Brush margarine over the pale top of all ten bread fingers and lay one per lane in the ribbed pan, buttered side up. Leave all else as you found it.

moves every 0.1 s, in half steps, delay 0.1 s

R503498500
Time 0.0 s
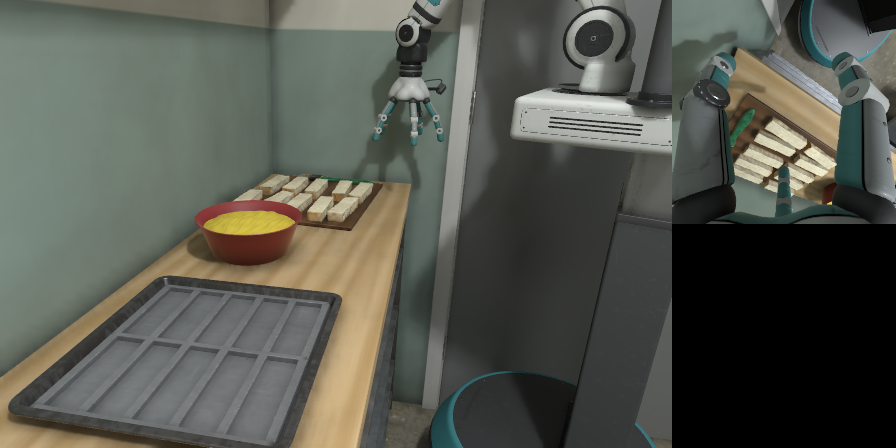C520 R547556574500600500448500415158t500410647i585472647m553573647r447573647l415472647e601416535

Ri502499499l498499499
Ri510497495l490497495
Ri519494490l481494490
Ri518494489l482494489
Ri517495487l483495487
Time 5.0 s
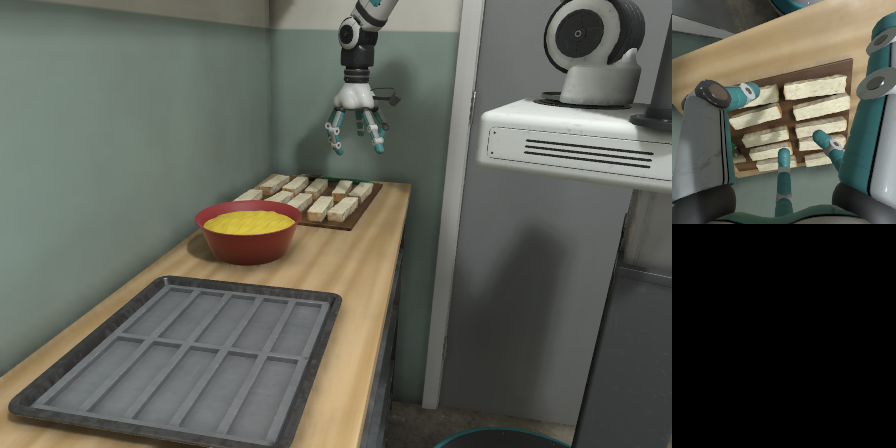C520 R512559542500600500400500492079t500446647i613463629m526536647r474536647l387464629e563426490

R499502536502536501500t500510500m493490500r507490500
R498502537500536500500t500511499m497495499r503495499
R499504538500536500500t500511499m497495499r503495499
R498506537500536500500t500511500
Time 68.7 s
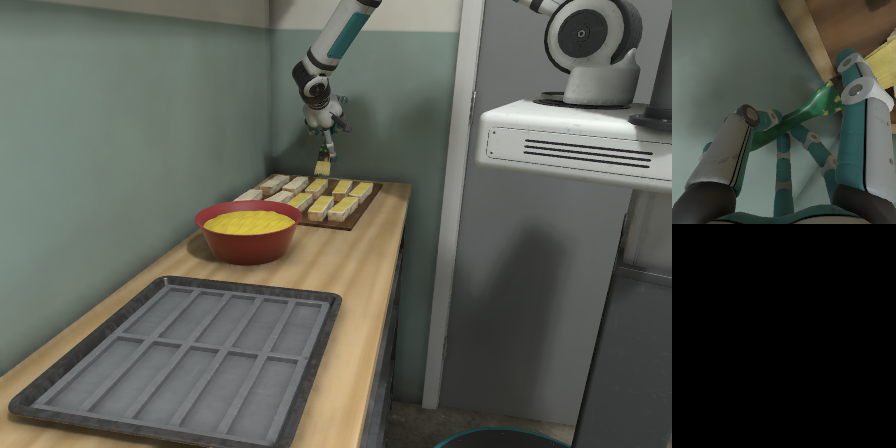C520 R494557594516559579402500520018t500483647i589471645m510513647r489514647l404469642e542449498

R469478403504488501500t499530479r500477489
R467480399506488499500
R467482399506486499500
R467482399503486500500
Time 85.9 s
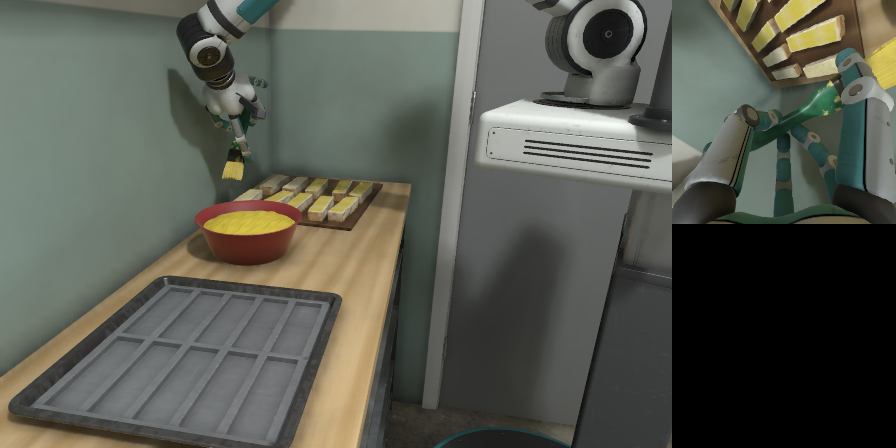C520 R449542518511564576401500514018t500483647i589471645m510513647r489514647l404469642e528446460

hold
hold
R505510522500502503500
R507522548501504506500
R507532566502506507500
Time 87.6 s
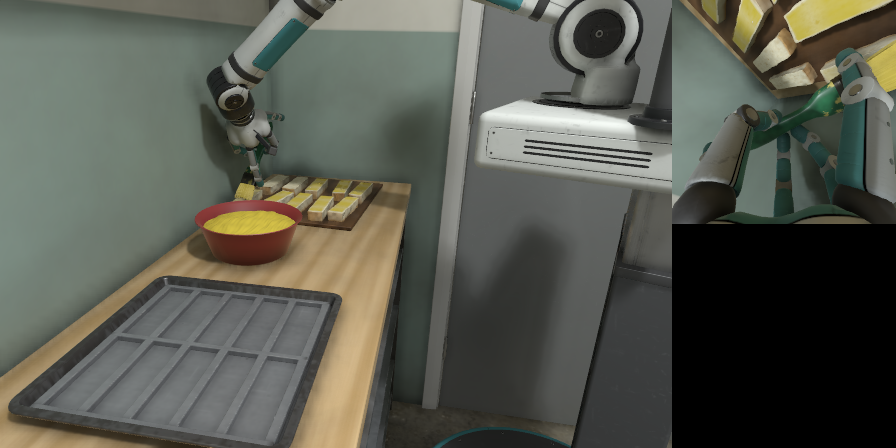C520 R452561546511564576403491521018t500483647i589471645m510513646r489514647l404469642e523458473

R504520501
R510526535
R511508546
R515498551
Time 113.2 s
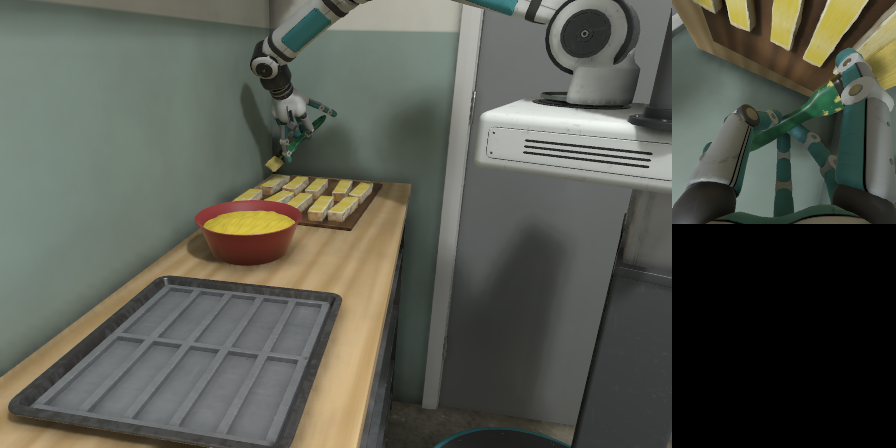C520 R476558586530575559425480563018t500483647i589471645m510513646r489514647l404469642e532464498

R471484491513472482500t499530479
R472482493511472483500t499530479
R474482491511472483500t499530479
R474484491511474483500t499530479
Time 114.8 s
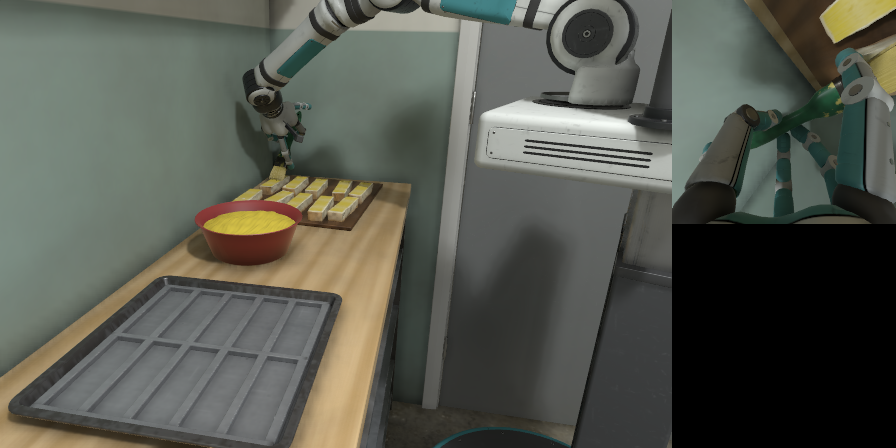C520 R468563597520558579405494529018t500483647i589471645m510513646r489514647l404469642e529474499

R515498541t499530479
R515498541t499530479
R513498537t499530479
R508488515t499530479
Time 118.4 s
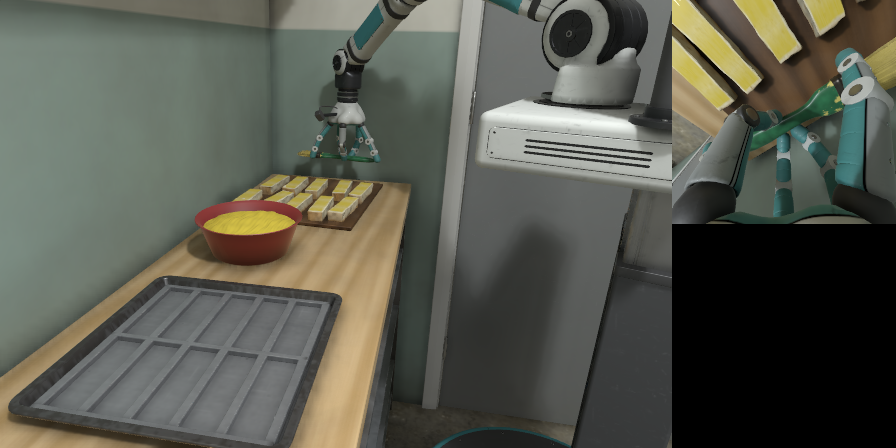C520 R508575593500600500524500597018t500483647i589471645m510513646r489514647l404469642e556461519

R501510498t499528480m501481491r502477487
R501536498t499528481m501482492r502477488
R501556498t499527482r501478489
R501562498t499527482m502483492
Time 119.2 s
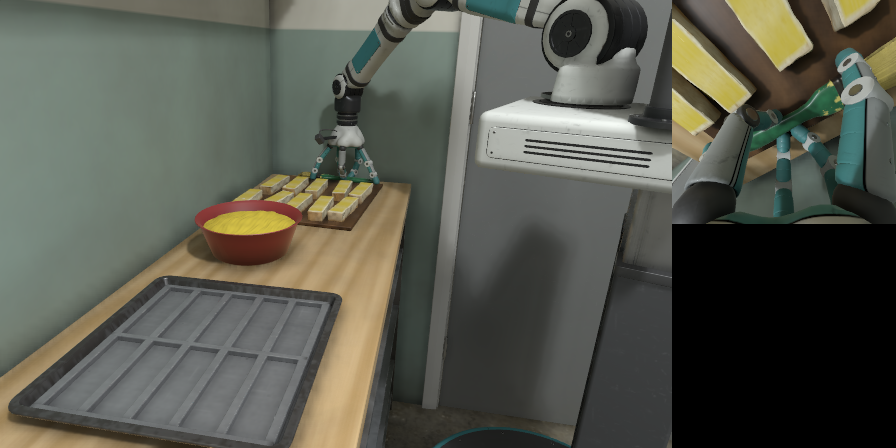C520 R508592593500600500524500597019t500482647i589471645m511513647r490514647l404469642e554471523

Rt500499500m501500500r499500500
hold
Rt500500499m501500499r499500499
Rt500500499m501501499r498500499
Rt500496499i502500499m504504499r496504499l499500499
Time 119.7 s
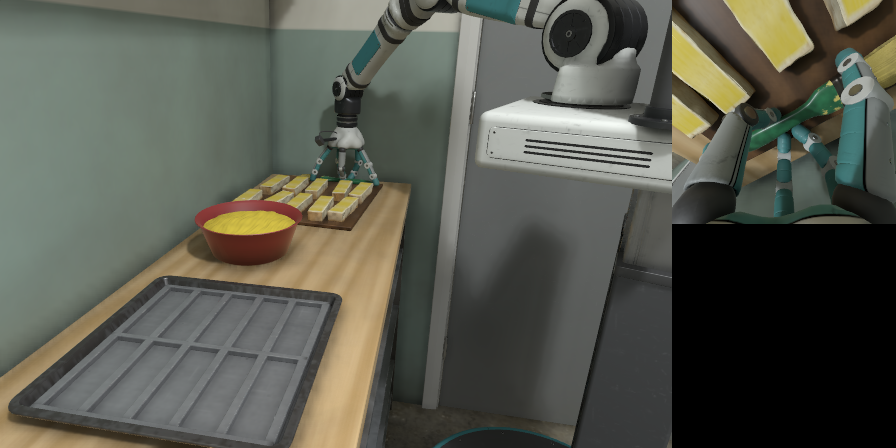C520 R508592593500600500524500597023t500480647i589471645m511515647r489516647l404469642e554471523

Rt500492499i511496494m506507500r494507500l491497494
Ri516495491m504506500r495506500l487496491
Rt500497500i513496492r498503500l488496490
Ri512496491l492497493
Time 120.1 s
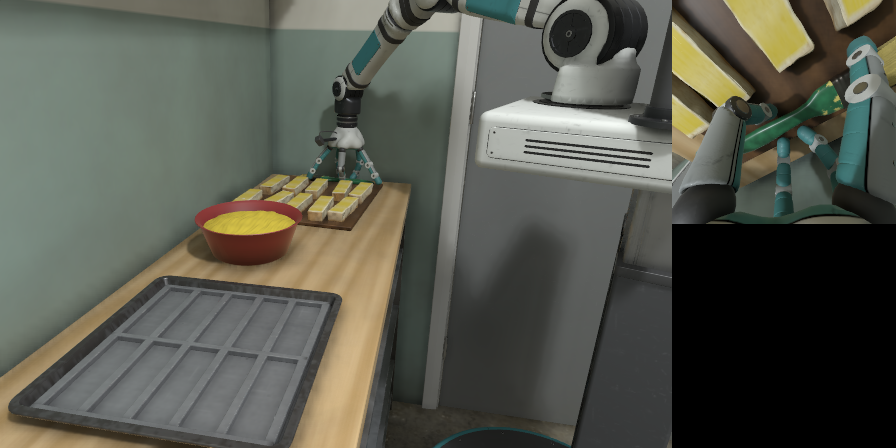C520 R508592593500600500524500597038t500472646i603466637m516521646r484522647l393465635e554471523

Ri509497493l495498495
Ri507498494l497499497
hold
Rl498500499
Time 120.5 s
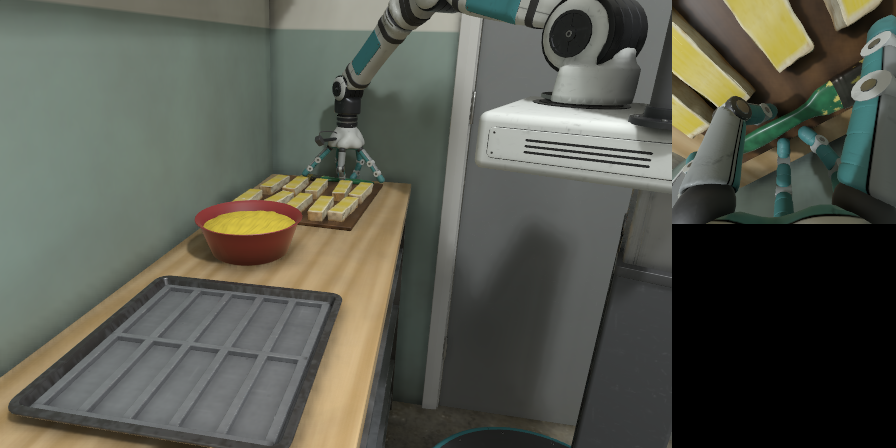C520 R508592593500600500524500597038t500473647i612464630m516522646r484522647l387464629e554471523

Rl499500499
hold
R501482498
R501454498
R502436494500496500500t500496500m502503500r498503500
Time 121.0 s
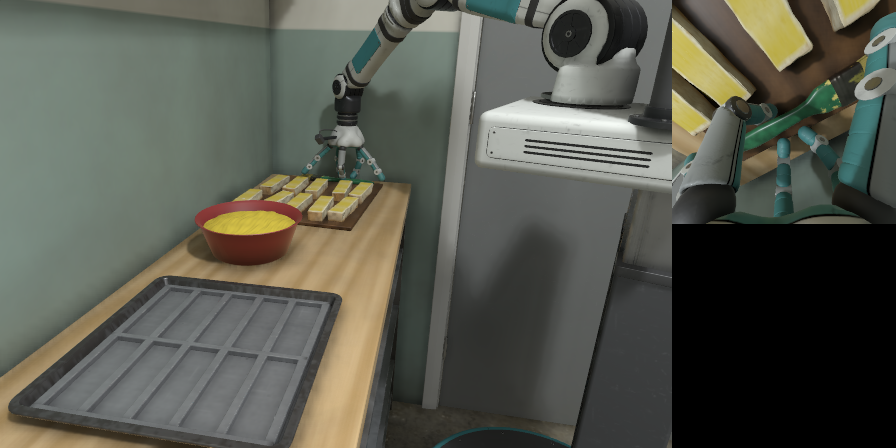C520 R508588593500600500524500597038t500473647i612464629m516522646r484522647l388464629e555468522

R505436488500490500500t500494500m503505500r497505500
R505454481500480500500
R508478475498470499500
R509494471498466499500
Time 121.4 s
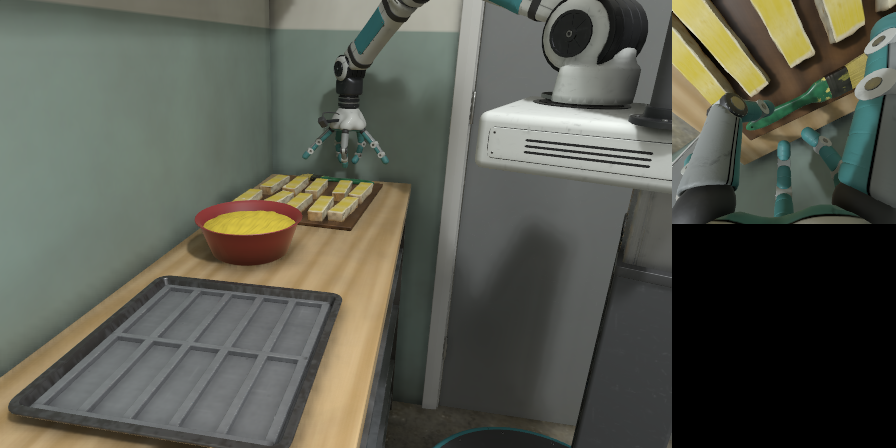C520 R509578590500600500510500600049t500467647i612464629m519526646r481526647l387464629e556459519

R510500469500464500500
R510498469500464500500
R510498469500464500500
R510498469500464500500
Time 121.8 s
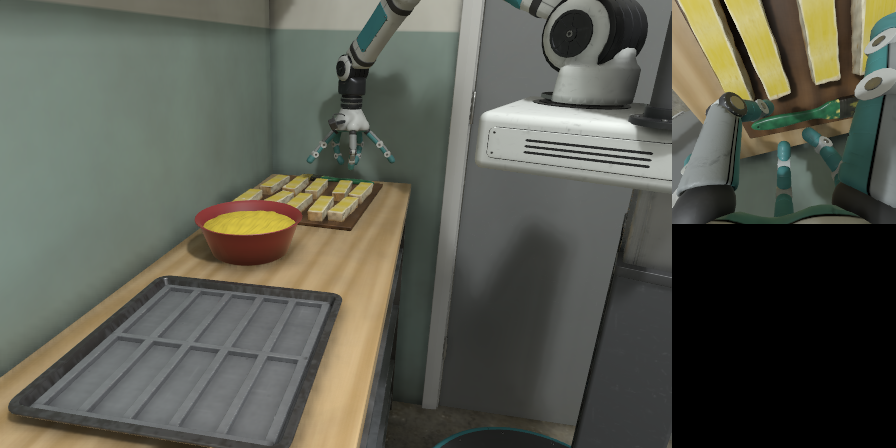C520 R511578583500600500482500598050t500467647i612464629m519527646r481527647l387464629e557454516

R510500469500464500500
R510500469500464500500
R510498469500464500500
R510498469500464500500
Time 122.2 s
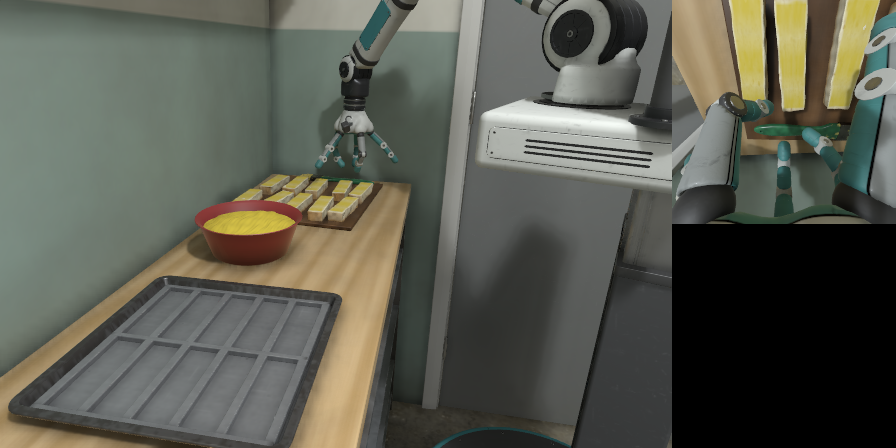C520 R513579577500600500456500590050t500467647i612464629m519527646r481527647l387464629e557450513

R510500469500462500500
R510500469498462499500
R510498469500464500500
R510498469500464500500
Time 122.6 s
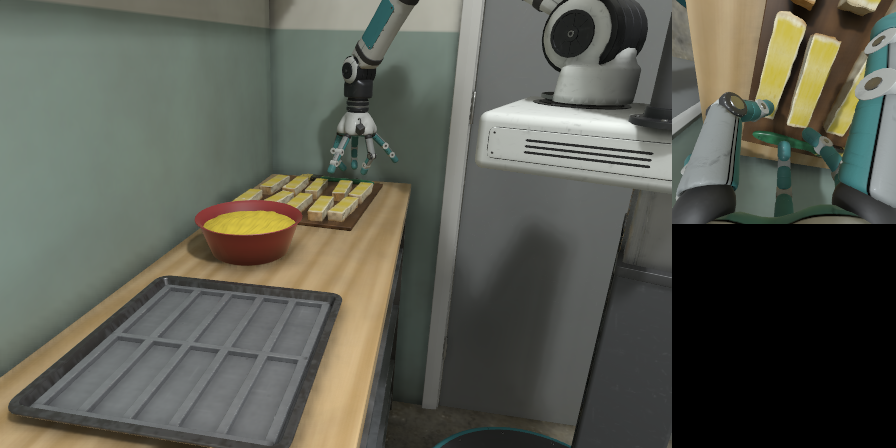C520 R515579570500600500430500571050t500467647i612464629m519527646r481527647l387464629e558446511

R511498468500464500500
R510498469500464500500
R510500469500464500500
R510500469500464500500
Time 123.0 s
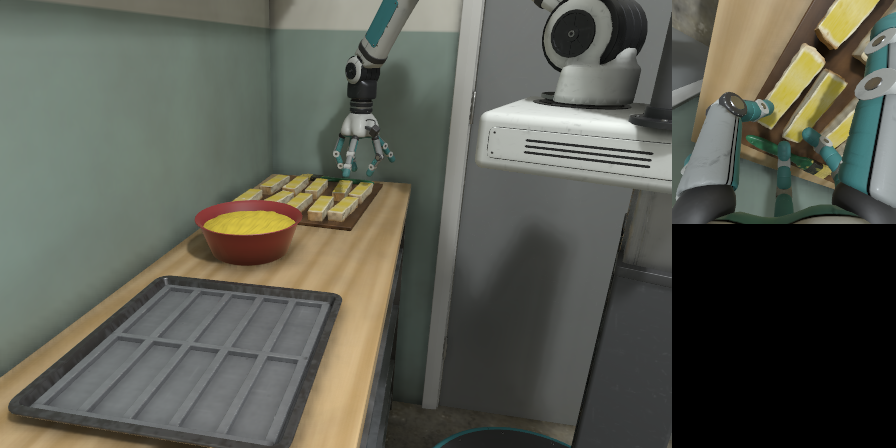C520 R517579564500600500415500552050t500467647i612464629m519527646r481527647l387464629e559442508

R509498471500466500500
R508502475500470500500
R507508482498478499500
R505508488498488499500
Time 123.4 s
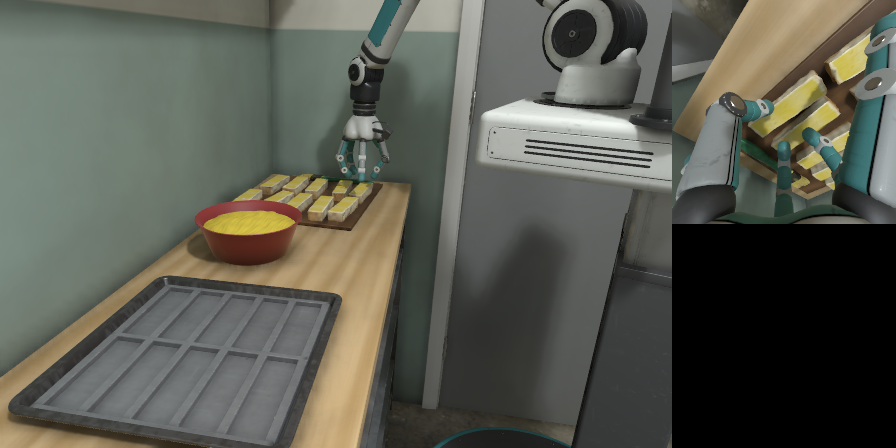C520 R518580559500600500405500531050t500467647i612464629m519527646r481527647l387464629e559440506

hold
hold
R503498500
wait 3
R500498500
hold
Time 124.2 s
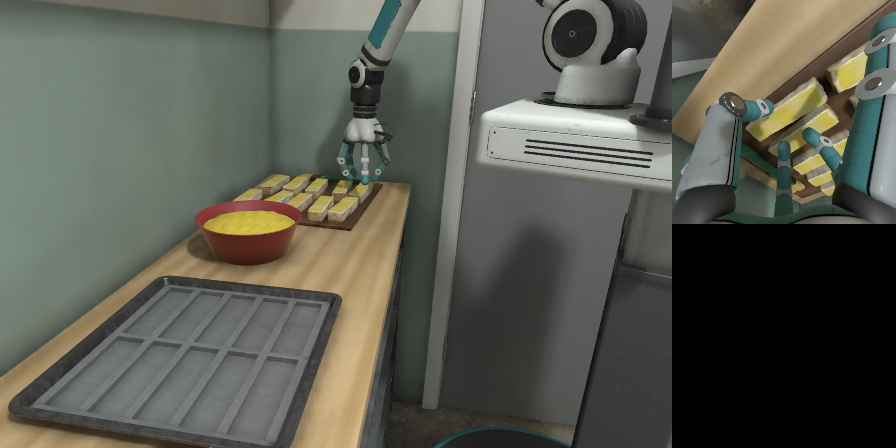C520 R518581558500600500405500531050t500467647i612464629m519527646r481527647l387464629e559440506

hold
hold
R500520503
R501542506
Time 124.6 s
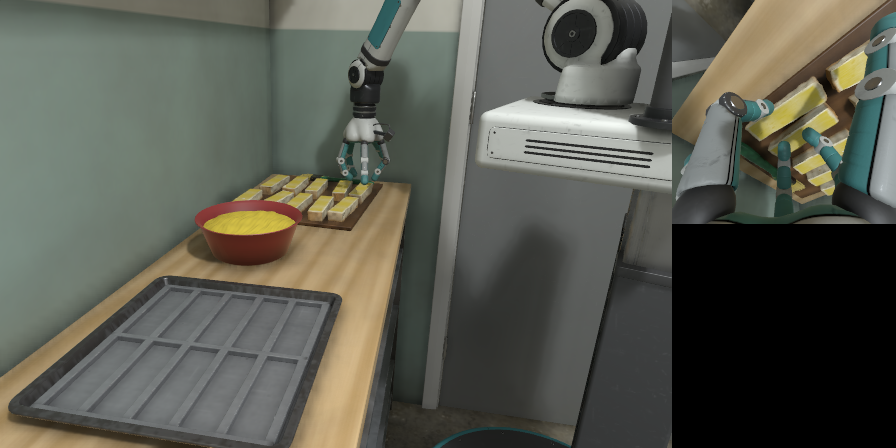C520 R518582559500600500405500531050t500467647i612464629m519527646r481527647l387464629e558442507

R500544503
R502532501t500502500m500499500r501499500
R501516498502500501500t500505500m498497501r503496500
R503508497t500508500m496494501r505493500
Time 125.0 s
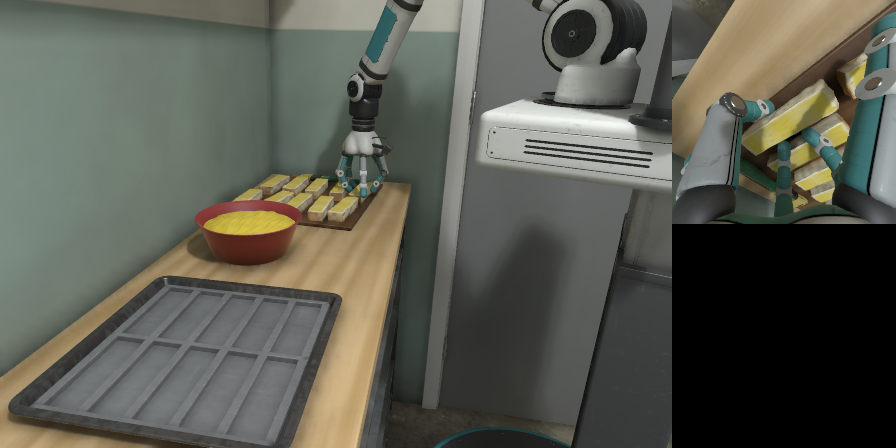C520 R518590559500600500405500531044t500471647i612464629m518525647r482525647l387464629e556447510

Rt500505500m497496500r503496500
Rt500505500m497495500r503496500
Rt500502499m499498499r501498499
Rt500505498i496501504m497496498r503496498l503501503
R500494500t500505497i494502505l505501504
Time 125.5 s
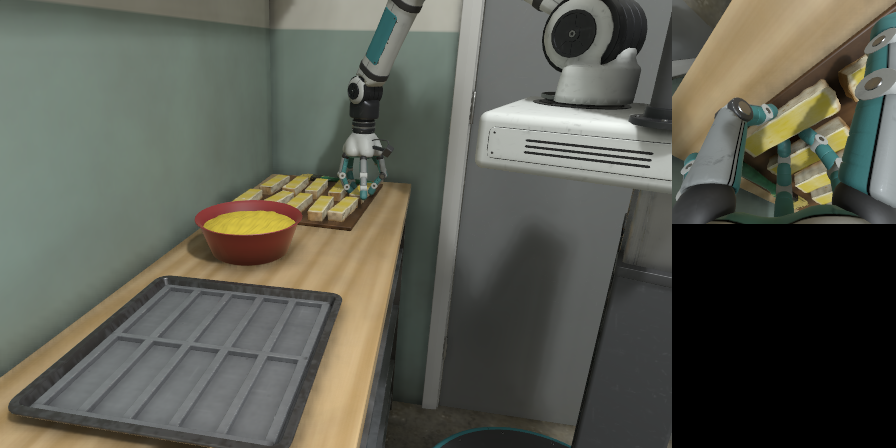C520 R518590559500600500405500531037t500474647i612464629m516522647r484522647l388464629e556447510

R500468500t500506498i494502505m497496498r503496498l506502505
R501440498i494502505l506502505
R501416496i494502505r502496498l506502504
R496408486i494502505l506502504
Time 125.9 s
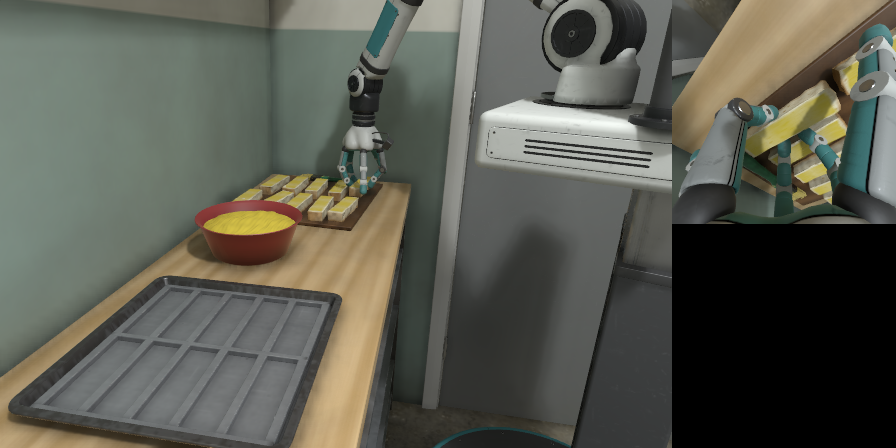C520 R518579559500600500405500531034t500476646i604466636m515521646r485521646l395466635e559439506

R480428462i496501503l505502504
R466460435498498499500i499500500
R454484417498496499500i502499499l504501503
R451494409i499500500r503497499l505501503
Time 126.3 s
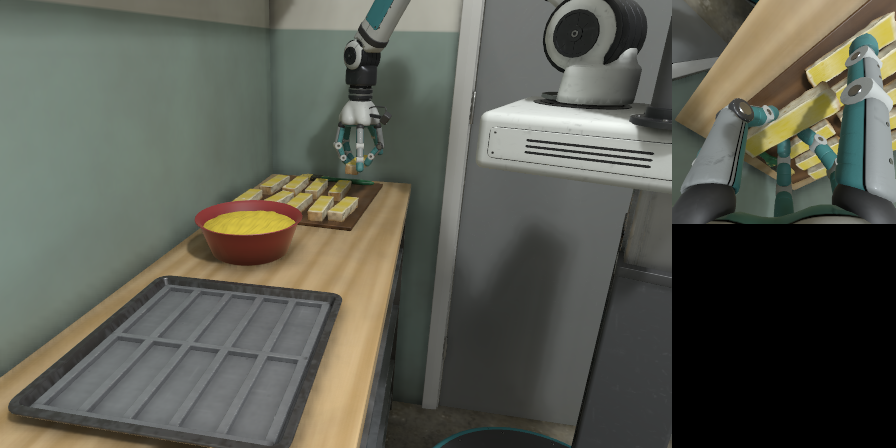C520 R512569549500600500405500530033t500476646i600467639m515520646r485520646l400468639e559432496

R449498405500498500500i497501502
R450500404499498502500
R450498406499496502500i497501502
R450498406
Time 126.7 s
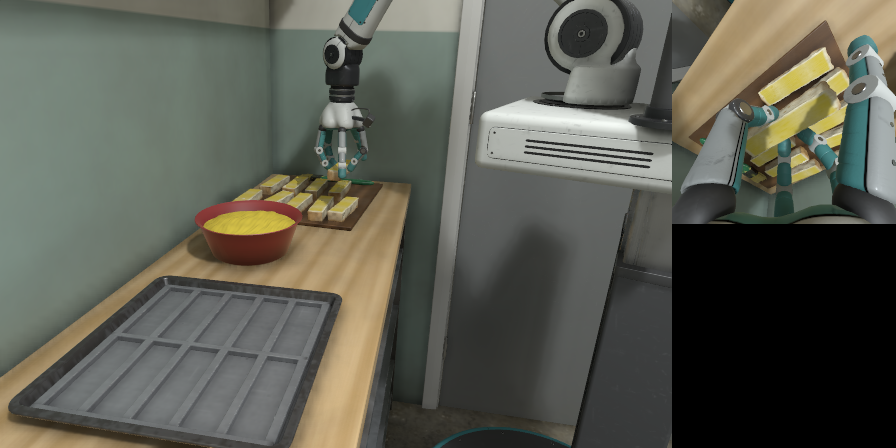C520 R501569529500600500404500528033t500476646i599468640m515520646r486520646l404468641e554429486

R449498405499498502500
R450500406499498502500
R450500406499496502500
R450498406
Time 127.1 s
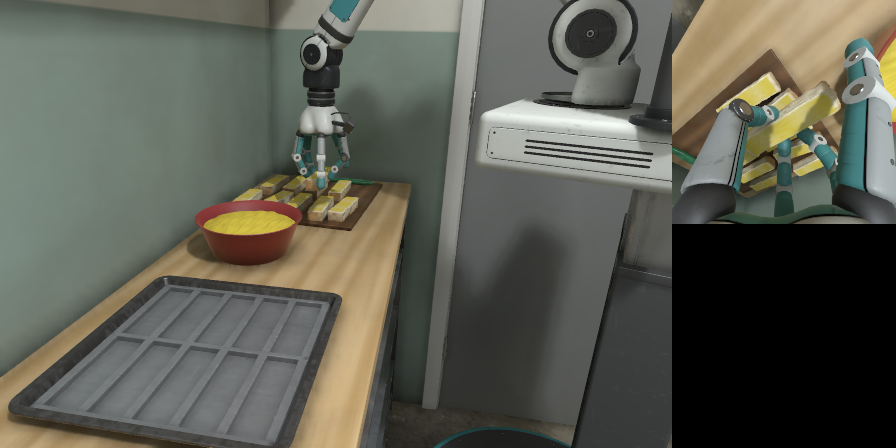C520 R488569505500600500403500526033t500476646i597468641m515520646r486520646l404468641e548429476

R450498406500498500500
R450498406500498500500
R450498406499496502500t500504498r501496499
R450498406
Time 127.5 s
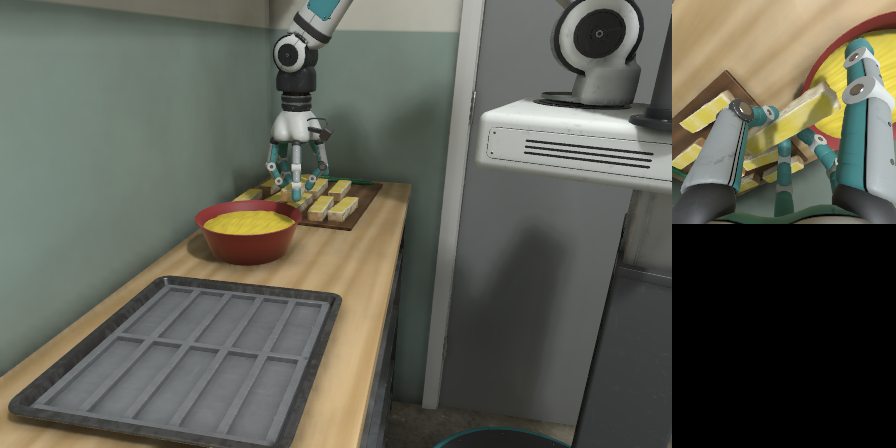C520 R478569487500600501403500524032t500476646i597468641m515520646r486520646l404468641e543430467

R450498406497498500500
R450498406497498500500
R450498406499496502500
R450498406
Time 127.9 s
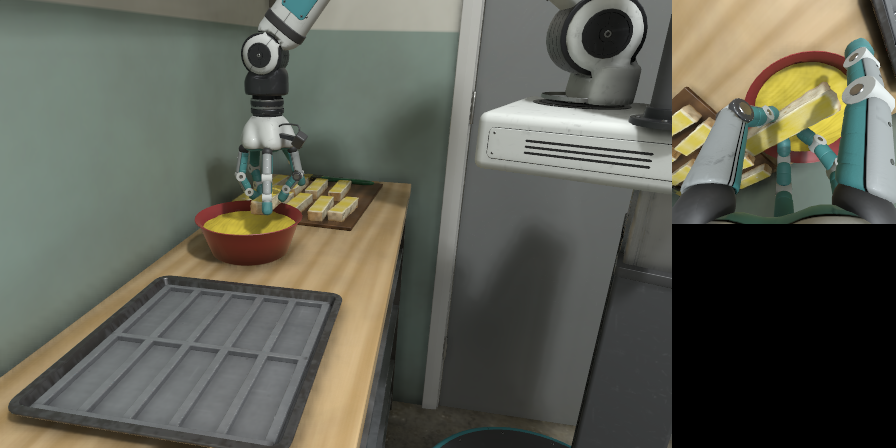C520 R467569466500600500403500522032t500477646i597468641m514520646r485520646l404468641e537434457

R452498408
R449498408499498502500
R449498408499496502500
R450498406
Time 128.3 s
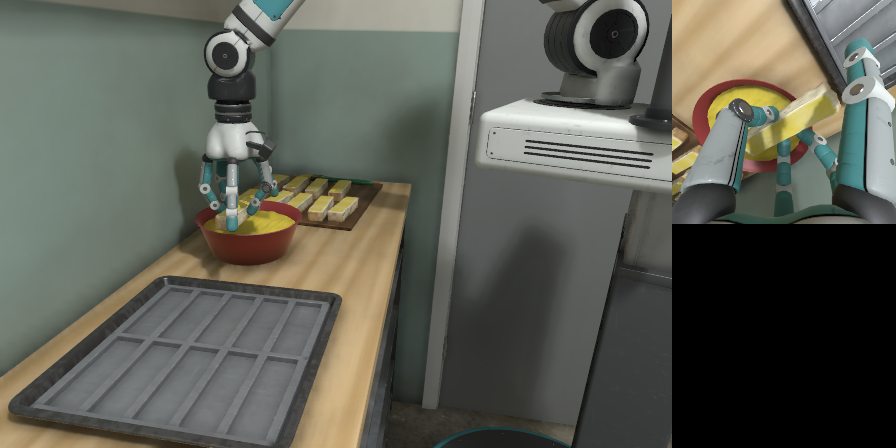C520 R456569446500600500402500520032t500477646i597468641m514520646r485520646l404468641e532440447

R450498406500498500500
R450498406500496500500
R452498408
R454500409499498502500
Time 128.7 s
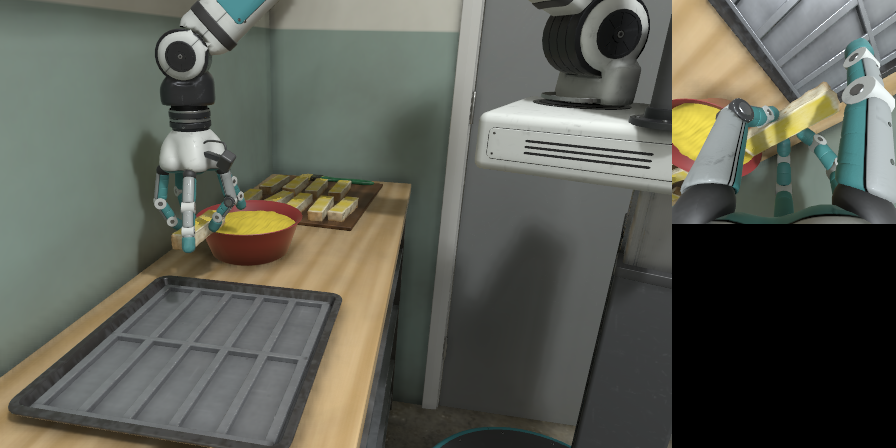C520 R444569425501600501402500518032t500477646i597468641m514520646r485520646l404468641e526449437

R460510423499498502500
R471522442
R484530469r503497498
R495536491
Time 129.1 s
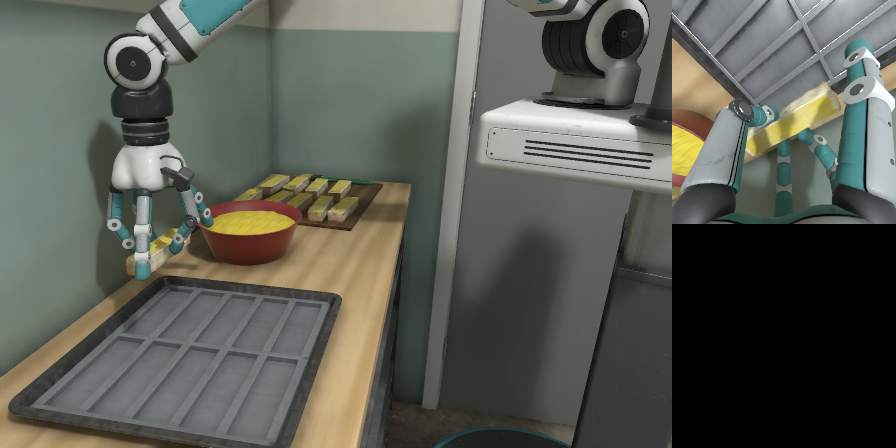C520 R436573410501600501402500517032t500477646i597468641m514520646r485520646l404468641e522460431

R502538501
R503538503
R503534500
R503532500
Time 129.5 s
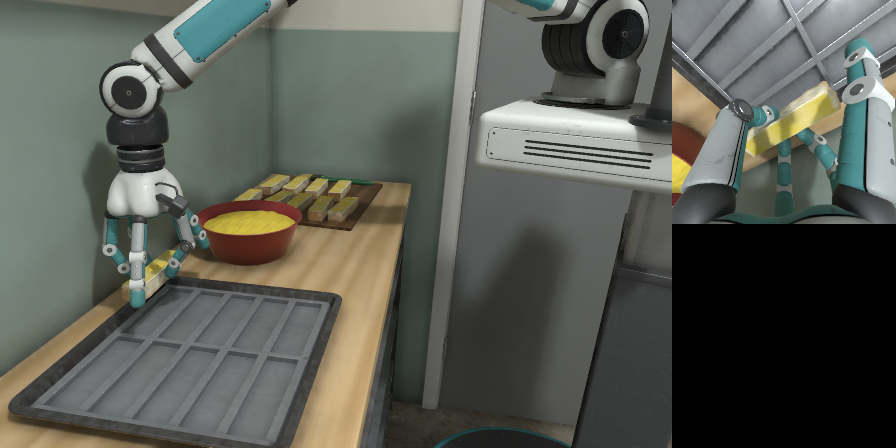C520 R436582409500600500402500517032t500477646i597468641m514520646r486520646l404468641e520465430

R502518501
R503504503
hold
hold
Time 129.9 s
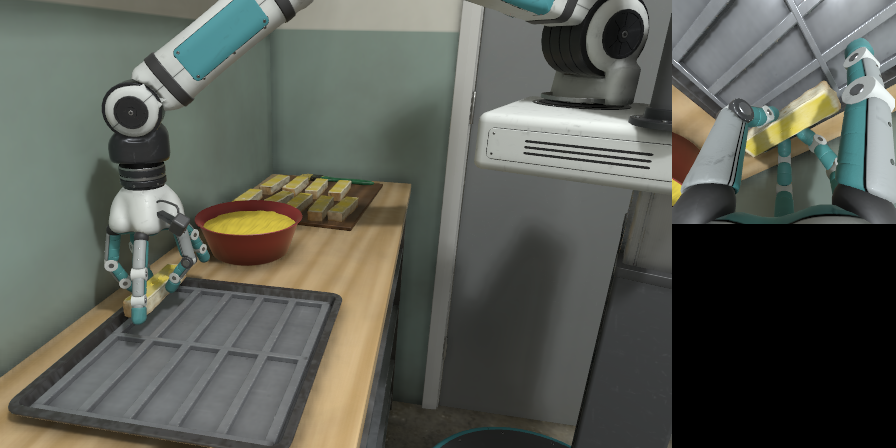C520 R436585409500600500402500517032t500477646i597468641m514520646r486520646l404468641e519467430

hold
Rr501496498
hold
R504496501
hold
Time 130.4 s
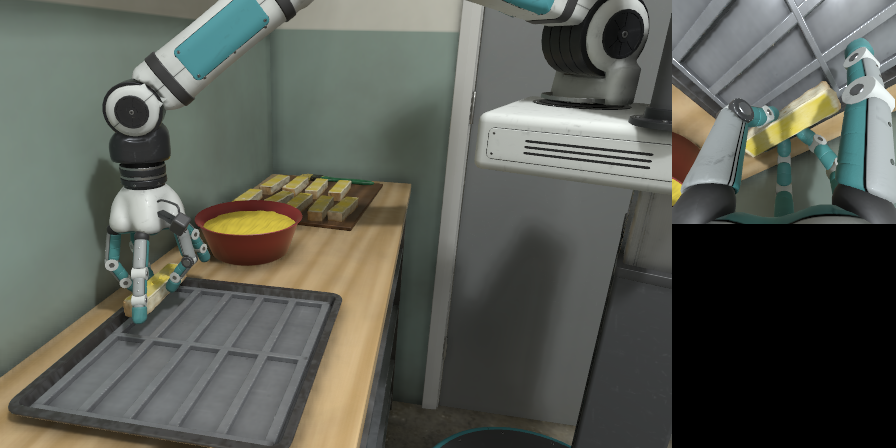C520 R436585409500600500402500517032t500477646i597468641m514520646r486520646l404468641e519467430

Rm500498500
hold
hold
R504500495
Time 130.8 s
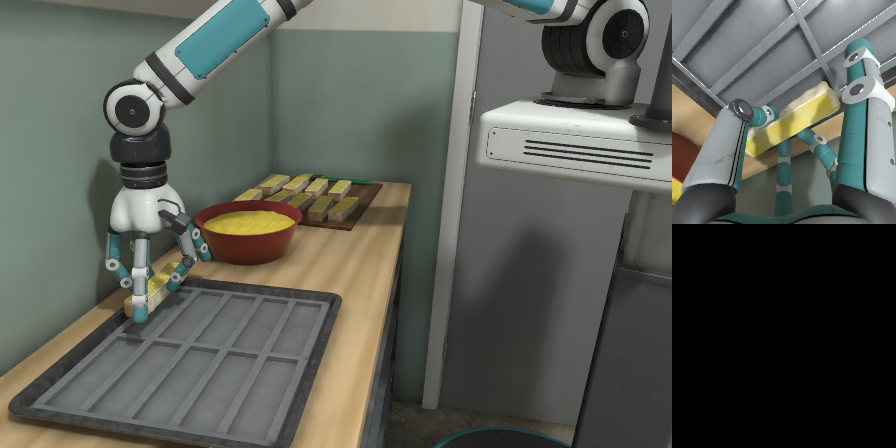C520 R436585409500600500402500517032t500477646i597468641m515520646r486519646l404468641e519467430

R506504492
R505512494
R504522498
R503526500
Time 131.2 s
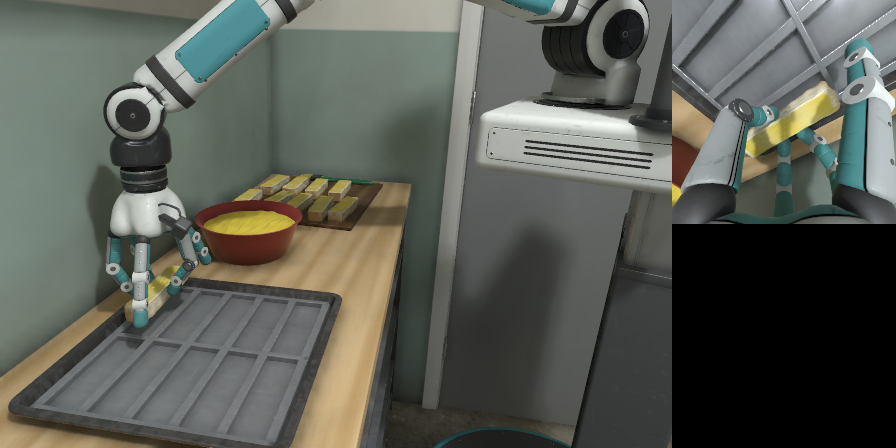C520 R436588408500600500402500517032t500477646i597468641m515520647r486519646l404468641e519469430

R503522500m499498499r501498499
R502512501t500501500m500499500r500499500
R504506501t500499500m500501500r499500500
Rm501501500
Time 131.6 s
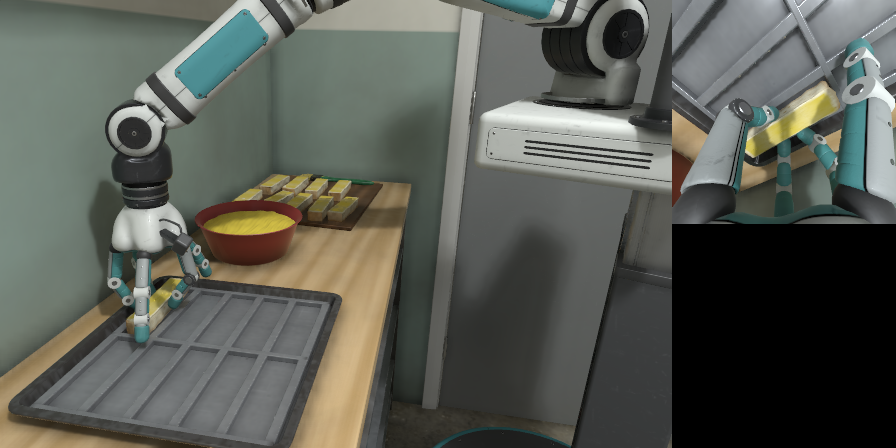C520 R436592408500600500402500517033t500476646i597468641m515520647r486520646l404468641e518471429

Rt500499500m501501500r499501500
Rm501501500
Rt500497500m502503500r498503500
Rt500493500i505498497m504505500r497505500l495498497
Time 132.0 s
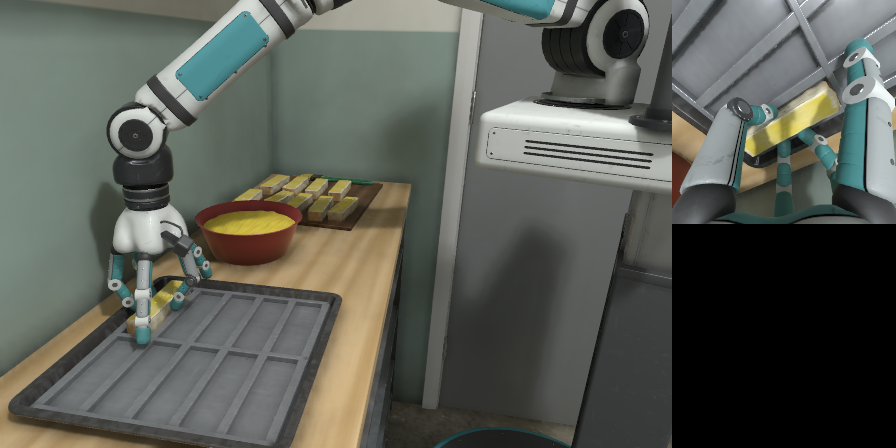C520 R437592408500600500402500517037t500474647i597468641m516522647r484522646l404469641e518471429

Ri510497493l488496492
R502496501i510497493l487496491
R502474501t500499500l490497492
R502444501t500499500i506498495m501501500r499501500
